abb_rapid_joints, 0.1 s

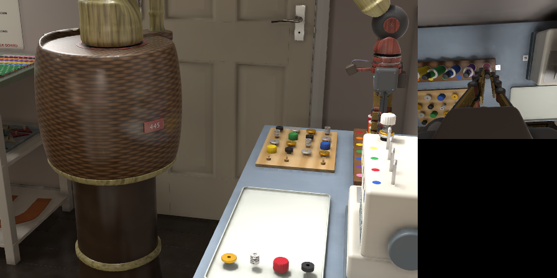R joints -36 45 30 64 -1 39 2, 595 406 134, 2 0 -100, 56 -83 1, 13. Torso joints 363. Base. Camera 1300 -800 608, -70 63 -34, 67 74 -1
MoveAbsJ [-35.9,45.4,30.4,64.0,-0.8,39.0,2.5], vmax, fine, tool0;
g_MoveTo 13.3;
Set_torso [363.2];
Set_base [0.0,0.0,0.0];

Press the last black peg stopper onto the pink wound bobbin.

MoveAbsJ [-35.9,45.5,30.5,63.9,-0.9,38.9,2.5], vmax, fine, tool0;
g_MoveTo 0.0;
Set_base [0.0,0.2,0.0];
